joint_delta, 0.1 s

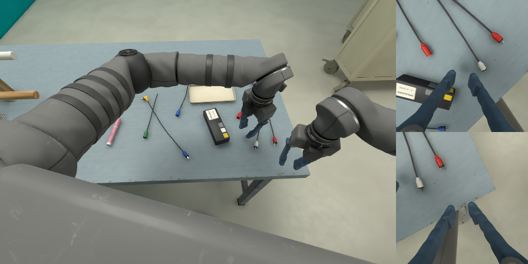R joints 64 54 -78 130 -145 113 42, 377 -206 73, 0 0 -100, -8 -100 0, 28. L joints 73 8 -86 90 -143 112 -4, 473 -63 60, 0 0 -100, -75 -66 0, 28. Camera 86 17 612, 51 13 -85, 25 -97 0

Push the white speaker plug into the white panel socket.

R500500500500500499500500 L492460512445487500707500
